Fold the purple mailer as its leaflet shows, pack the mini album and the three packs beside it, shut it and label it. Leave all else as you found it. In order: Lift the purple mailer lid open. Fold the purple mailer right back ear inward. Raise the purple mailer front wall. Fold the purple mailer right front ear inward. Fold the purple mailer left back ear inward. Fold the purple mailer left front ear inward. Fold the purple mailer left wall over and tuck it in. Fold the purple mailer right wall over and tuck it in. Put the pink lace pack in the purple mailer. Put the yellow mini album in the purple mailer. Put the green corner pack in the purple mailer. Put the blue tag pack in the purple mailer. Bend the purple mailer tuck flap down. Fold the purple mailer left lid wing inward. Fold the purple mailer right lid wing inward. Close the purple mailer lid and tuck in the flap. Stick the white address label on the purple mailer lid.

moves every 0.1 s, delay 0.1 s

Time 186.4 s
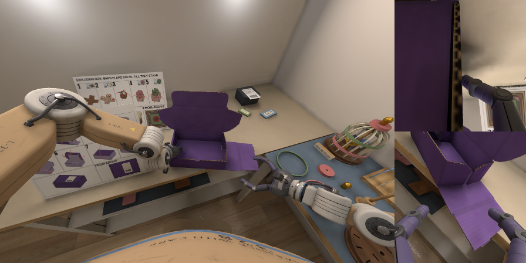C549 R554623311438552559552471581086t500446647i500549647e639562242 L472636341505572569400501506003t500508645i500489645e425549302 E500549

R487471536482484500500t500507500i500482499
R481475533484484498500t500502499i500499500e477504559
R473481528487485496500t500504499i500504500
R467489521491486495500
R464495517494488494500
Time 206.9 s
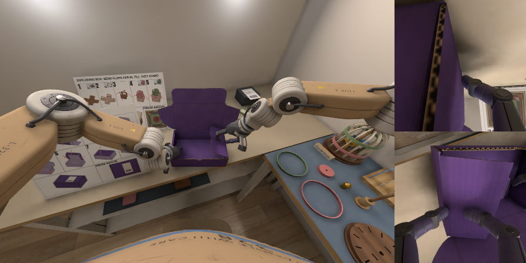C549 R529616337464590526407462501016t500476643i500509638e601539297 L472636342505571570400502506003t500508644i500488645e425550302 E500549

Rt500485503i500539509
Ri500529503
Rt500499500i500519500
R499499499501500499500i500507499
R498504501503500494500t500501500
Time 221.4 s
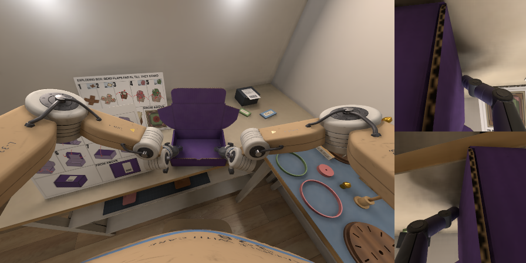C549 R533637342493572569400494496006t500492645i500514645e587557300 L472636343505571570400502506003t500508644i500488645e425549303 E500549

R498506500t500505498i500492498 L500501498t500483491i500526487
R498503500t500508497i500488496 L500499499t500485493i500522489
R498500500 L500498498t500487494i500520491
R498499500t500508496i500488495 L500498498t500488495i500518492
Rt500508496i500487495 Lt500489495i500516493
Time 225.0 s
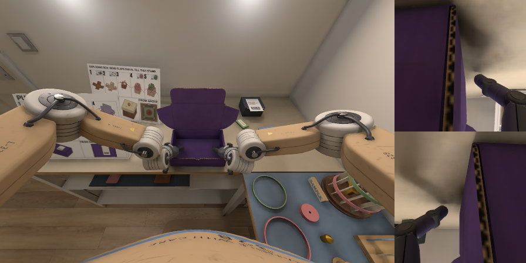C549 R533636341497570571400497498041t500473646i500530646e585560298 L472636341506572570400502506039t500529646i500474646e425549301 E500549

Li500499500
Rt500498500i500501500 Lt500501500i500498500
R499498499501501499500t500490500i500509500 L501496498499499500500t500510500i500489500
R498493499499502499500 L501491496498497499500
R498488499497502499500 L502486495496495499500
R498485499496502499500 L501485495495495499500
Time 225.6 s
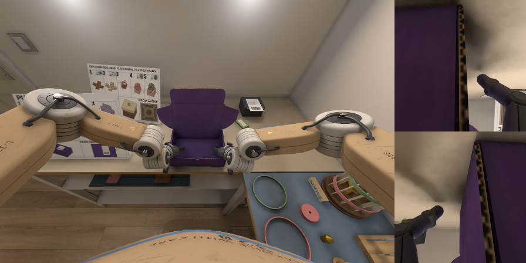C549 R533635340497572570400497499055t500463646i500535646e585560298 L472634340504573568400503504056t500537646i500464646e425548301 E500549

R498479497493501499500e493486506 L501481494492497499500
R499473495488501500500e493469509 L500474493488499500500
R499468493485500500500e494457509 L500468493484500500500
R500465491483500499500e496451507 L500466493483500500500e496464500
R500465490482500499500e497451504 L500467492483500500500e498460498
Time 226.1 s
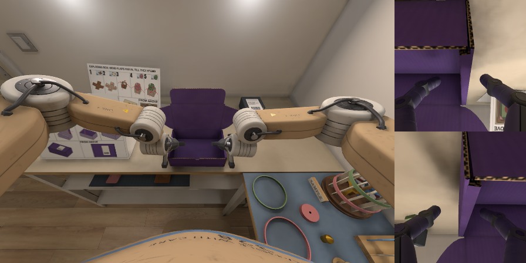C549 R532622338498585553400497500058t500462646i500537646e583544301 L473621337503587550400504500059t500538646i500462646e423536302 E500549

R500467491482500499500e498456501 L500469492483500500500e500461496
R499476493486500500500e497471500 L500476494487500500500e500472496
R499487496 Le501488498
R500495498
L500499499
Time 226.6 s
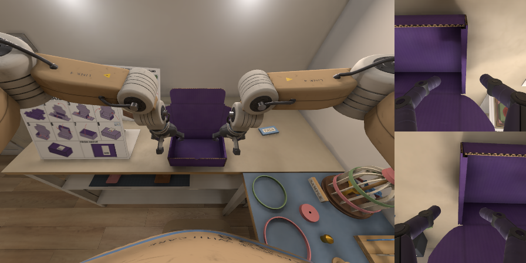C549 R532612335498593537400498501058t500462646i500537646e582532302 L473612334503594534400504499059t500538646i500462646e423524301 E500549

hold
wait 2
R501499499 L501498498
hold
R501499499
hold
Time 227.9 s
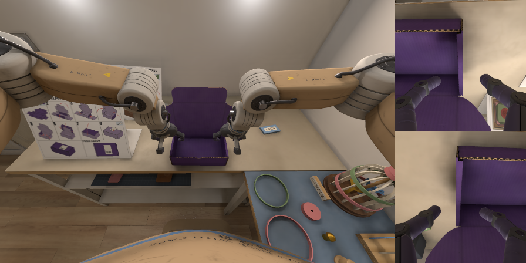C549 R531613334498593536400497501058t500462646i500537646e580532301 L472612333503594534400503499059t500538646i500462646e421524300 E500549

B474545500
B472549500
B472550500
B473548500
B476542500
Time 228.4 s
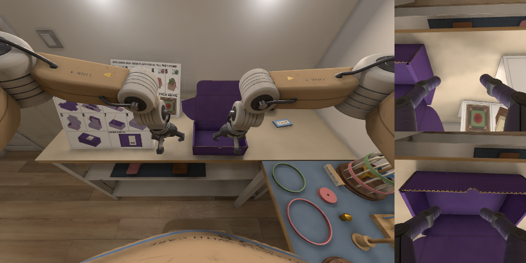C549 R532612335498593536400498501058t500462646i500537646e585532303 L473612334503594534400504499059t500538646i500462646e426524302 E500549

B480534500
B487523501
hold
B499505500
L503499500 B500506500
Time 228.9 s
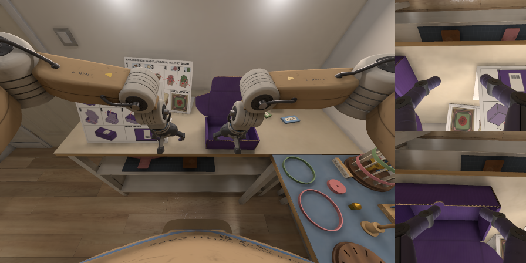C549 R533613335498593536400498501058t500462646i500537646e583532301 L473612334503594534400504499059t500538646i500462646e424524301 E500549

B500511500
B501516500
B501522499
B501527499
B501531500
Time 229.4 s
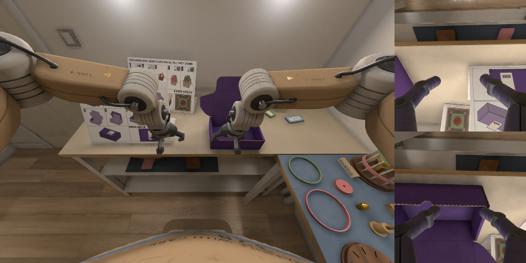C549 R532612335498593536400498501058t500462646i500537646e584532301 L473612334503594534400504499059t500538646i500462646e425524300 E500549

B501536500
B501541500
B501547500
B501550500
B502554500
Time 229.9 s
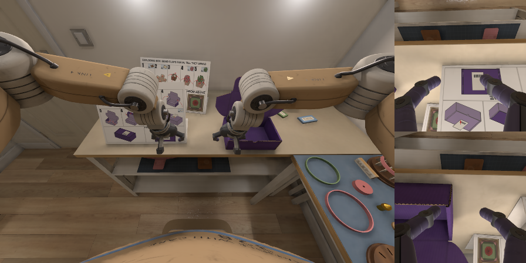C549 R532612335498593536400498501058t500462646i500537646e582532301 L473612334503594534400504499059t500538646i500462646e423524300 E500549

B502558500
B501561500
B501564500
B502568500
B502571500
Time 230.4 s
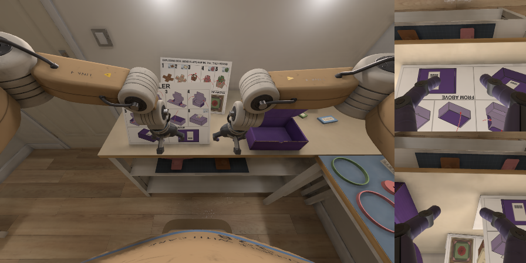C549 R532612335498593537400498501058t500462646i500537646e586532301 L473612334503594534400504499059t500538646i500462646e427524301 E500549

B502573500
B502574500
B502577500
B502576500
B502578500
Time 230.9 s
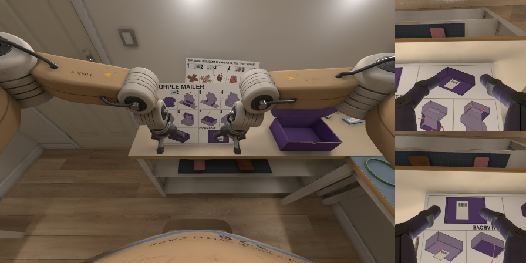C549 R532612335498593536400498501058t500462646i500537646e586532301 L473612334503594534400504499059t500538646i500462646e427524300 E500549

B502578500
B502579500
B502577500
B502578500
B502578500
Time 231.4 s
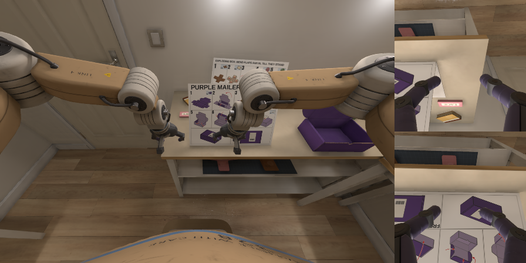C549 R532612335498593536400498501058t500462646i500537646e586532301 L473612334503594534400504499059t500538646i500462646e427524300 E500549

B502577500
B502575500
B502572500
B502570500
B502566500
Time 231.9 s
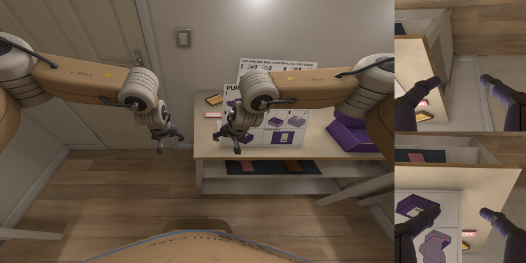C549 R533612335498593536400498501058t500462646i500537646e583532301 L473612334503594534400504499059t500538646i500462646e424524300 E500549

B501564500
B501562499
B502559500
B502555500
B501552500
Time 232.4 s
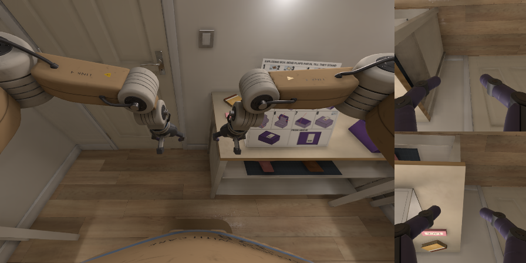C549 R532612335498593536400498501058t500462646i500537646e582532301 L473612334503594534400504499059t500538646i500462646e424524301 E500549

B501546500
B501543500
B501538500
B501533500
B501529500
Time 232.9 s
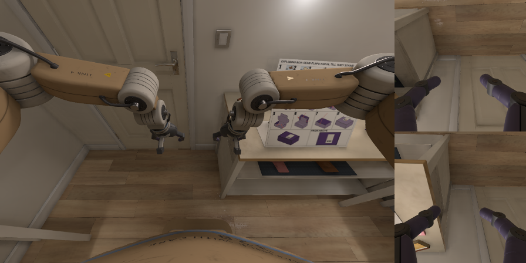C549 R533612335498593536400498501058t500462646i500537646e583532301 L473612334503594534400504499059t500538646i500462646e424524301 E500549

B501524500
B500518500
B500513500
B500507500
hold
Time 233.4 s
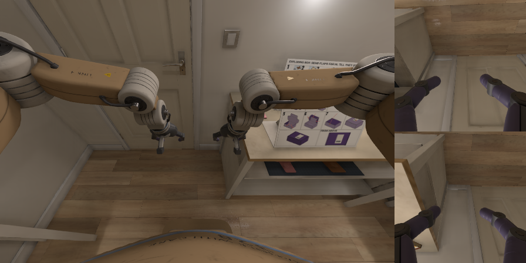C549 R533612335498593536400498501058t500462646i500537646e583532301 L473612334503594534400504499059t500538646i500462646e424524301 E500549

hold
hold
hold
hold
hold
B504501499
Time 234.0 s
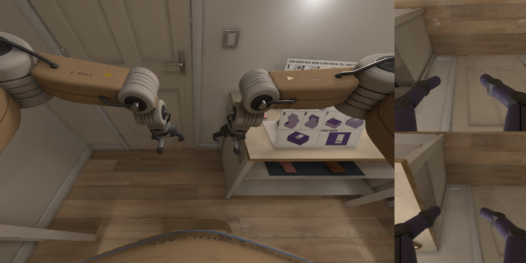C549 R532612335498593536400498501058t500462646i500537646e582532301 L473612334503594534400504499059t500538646i500462646e424524300 E500549

B509503498
B515504496
B520505495
B526507493
B531509492
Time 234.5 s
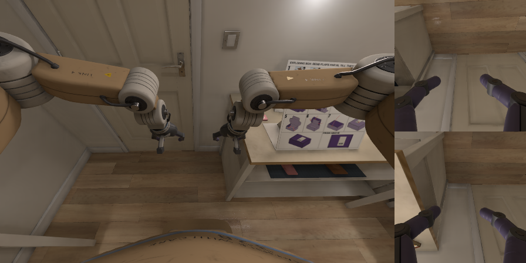C549 R532612335498593536400498501058t500462646i500537646e582532302 L473612334503594534400504499059t500538646i500462646e423524301 E500549

B535510491
B539510490
B542511490
B543511489
B544512489
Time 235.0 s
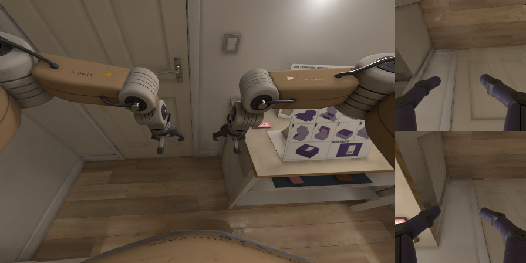C549 R532613335498593536400498501058t500462646i500537646e582532301 L473612334503594534400504499059t500538646i500462646e424524300 E500549

B544512489
B544512489
B544511489
B541511489
B539510490
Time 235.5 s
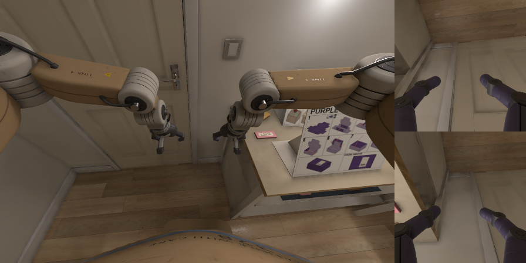C549 R532612335498593536400498501058t500462646i500537646e583532299 L473612334503594534400504499059t500538646i500462646e424524298 E500549

B535509491
B530508492
B526507493
B520506495
B515504497
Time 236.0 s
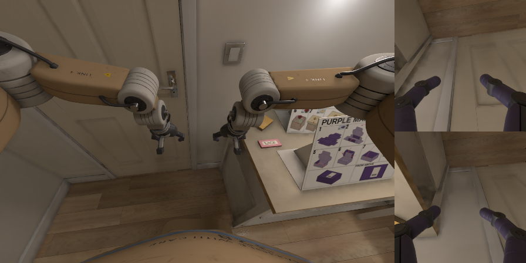C549 R532612335498593536400498501058t500462646i500537646e582532301 L473612334503594534400504499059t500538646i500462646e424524300 E500549

B509502498
hold
hold
hold
hold
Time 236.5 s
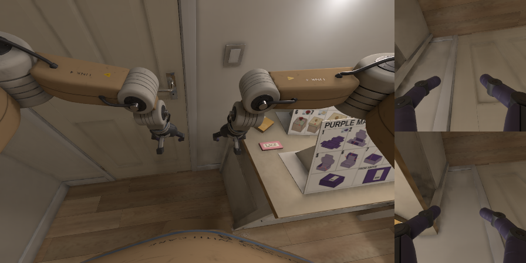C549 R532612335498593537400498501058t500462646i500537646e582532302 L473612334503594535400504499059t500538646i500462646e423524301 E500549

hold
R513501502500510500500t500494500i500506500e502494499 L494497498t500508500i500492500
R526502504499520501500e504488498 L487495495499500500500t500520500i500480500
R535503505499526501500e504483497 L479493493498500499500t500523500i500476500
R537504505498528501500e502483497 L474493492497500499500t500517500i500482500
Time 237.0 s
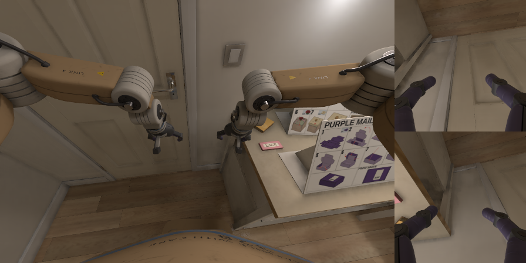C549 R541614337506593535403497523069t500457646i500542646e584527301 L468610333504594533400504499093t500556646i500446647e418523300 E500549

R539504506498530500500e504487497 L468491491496501499500t500509500
R539504507498530500500e504498499 L466490491496501499500
R540505507498530500500e505500499 L464490490496500499500t500501500
R539505506499529501500e505500499 L465491490496500499500
R540504506499530501500e506503499 L465490490496500499500
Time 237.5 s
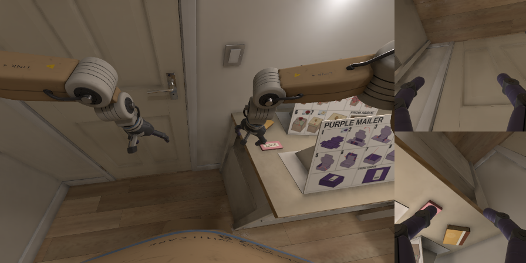C549 R564617341522595523432497574070t500456646i500543646e587524299 L449606328506596527400507499111t500564646i500437647e400521293 E500549

R541504507499530501500 L465490490496501499500
R540504507498530500500 L467490490497501499500
R540504506498529500500 L471491492497500499500
R537504506499528500500 L477493493497500500500
R533504505499524500500 L483495495498500500500
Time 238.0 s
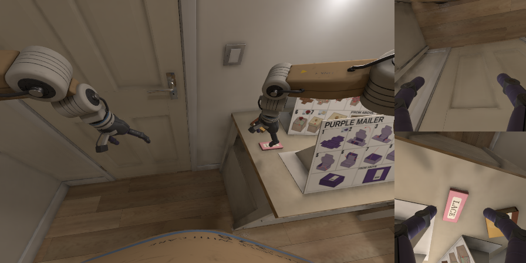C549 R584620344529596507478500598070t500456646i500543646e590529299 L435602324508597521400509500111t500564646i500437647e385520283 E500549

R520502503500514500500 L491497496
R508500500500505500500 L497498498
hold
hold
R503511500
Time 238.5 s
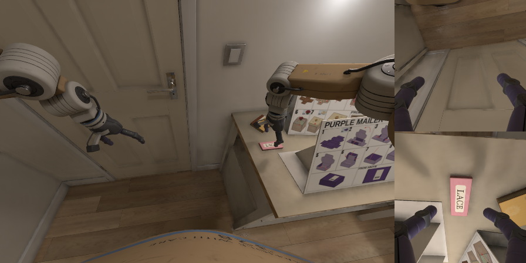C549 R588621345529596504486500599070t500456646i500543646e590531300 L433602323509597521400509500111t500564646i500437647e383520281 E500549

R506524501500501500500
R508529501
R507526501501501500500
R506524501
R506521499
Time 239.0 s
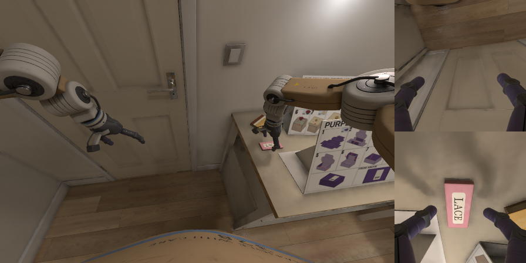C549 R591634346529596503488500599070t500456646i500543646e588540301 L433602323508597521400509500111t500564646i500437647e383520281 E500549

R504513499
hold
Ri500501501
Rt500506500i500494501
Rt500512500i500488501
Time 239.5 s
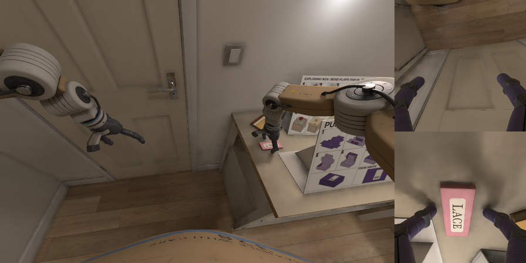C549 R592637347529596504488500599068t500457646i500542646e588543301 L433602324509597521400509500111t500564646i500437647e384520282 E500549

Rt500512500
Rt500512500i500488500
Rt500512500i500488500
Rt500505500i500488500
Rt500506500i500495500 L501498499
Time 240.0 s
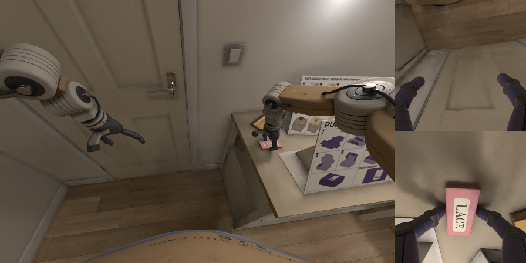C549 R592637347529596504488500599042t500472647i500530647e588542301 L433602324509597521400509500111t500564646i500437647e384520282 E500549

Rt500505499i500495499
Rt500511497i500486496
Rt500516495i500477493
Rt500516495i500477493
Rt500517495i500477493
Rt500516495
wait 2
R499488498
R497475497500499500500e502482500
R493466494500496501500e507473498
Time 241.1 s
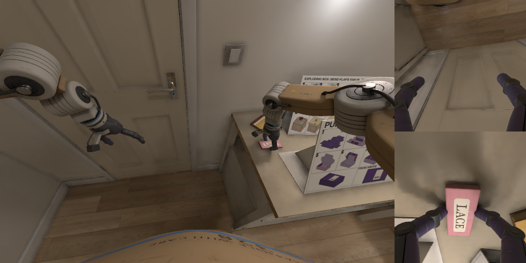C549 R591634347529596504488500599039t500473646i500529646e589539300 L433602323508597521400509500111t500564646i500437647e383520281 E500549

R488465488500491501500
R481470481500483502500
R477475476500476503500
R474479474500473504500
R473480473500472504500
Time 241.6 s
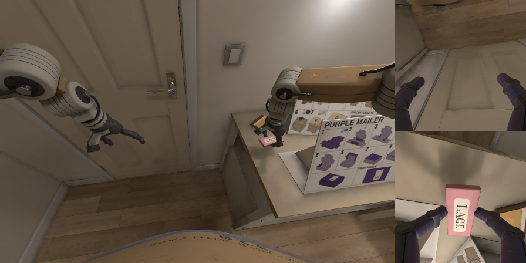C549 R583620339524596512461498592039t500473646i500529646e599526296 L433602323509597521400509500111t500564646i500437647e383520281 E500549

R471480473500471503500e512482491
R472480473500471503500e510482491
R472480474499472504500
R472480474499472504500
R472479474500472504500
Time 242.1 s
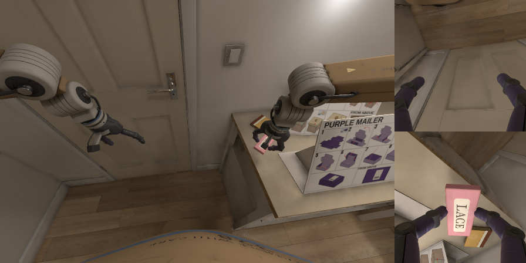C549 R568610326509597522421494561039t500473646i500529646e605518291 L433602324509597521400509500111t500564646i500437647e383520282 E500549

R472480473500471504500
R473480473500471504500
R473480474500472503500
R474482477500474503500e500488495
R478485481499478503500
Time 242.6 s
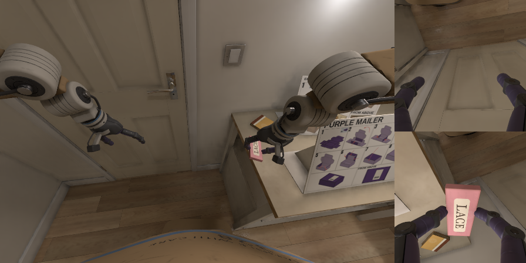C549 R552599312491597523401488511039t500473646i500529646e607512288 L433602324508597521400509500111t500564646i500437647e383520282 E500549

R486490487499486502500
hold
hold
hold
hold
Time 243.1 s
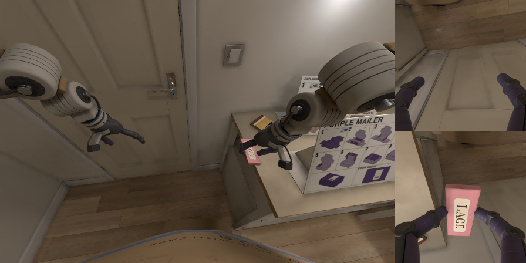C549 R548597309486597521401486499039t500473646i500529646e607510287 L433602324508597521400509500111t500564646i500437647e383520282 E500549

B500500499
B500500492
B499501479
B498501464
B497502451
